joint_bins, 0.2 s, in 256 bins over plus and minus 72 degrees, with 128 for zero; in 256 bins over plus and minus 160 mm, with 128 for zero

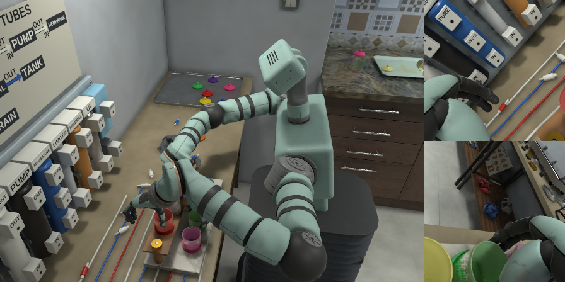R joints 102 -1 -66 64 134 -84 -30, 348 248 923, 1 1 -100, -71 71 0, 57, tips 12 3 105, 20 74 105, 6 73 105. L joints 121 120 -92 123 116 -77 50, 439 400 1062, 0 0 -100, -100 4 0, 64, tips 13 -1 105, 20 -77 105, 5 -78 105. Torso joints 179. Base. Camera 176 934 1727, 15 -80 -59, -98 -18 0

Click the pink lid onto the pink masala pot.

128 128 128 128 128 128 128 199 129 129 128 128 128 128 128 128 128 128 128 128 128 128 128 128 204 128 128 128 128 128 128 128 128 128 128 128 128 128
